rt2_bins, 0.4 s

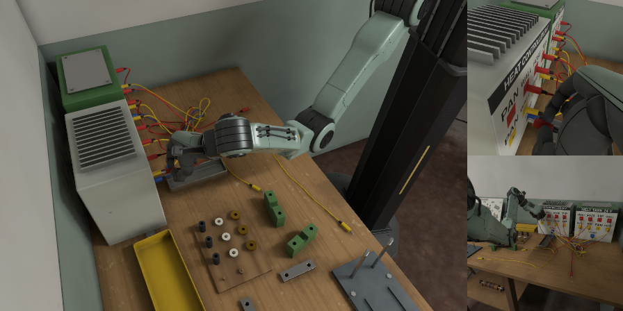R 720 250 160, 44 10 -90, 20 -98 -1, 0, tips 23 44 128, 26 69 130, 8 54 76, -14 52 67. Base. Camera 647 813 827, -10 -66 -74, -99 15 -1

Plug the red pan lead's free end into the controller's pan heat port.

0 136 129 130 126 136 124 255 128 126 130 128 130 130 128 128 128 128 128 127 128 128 128
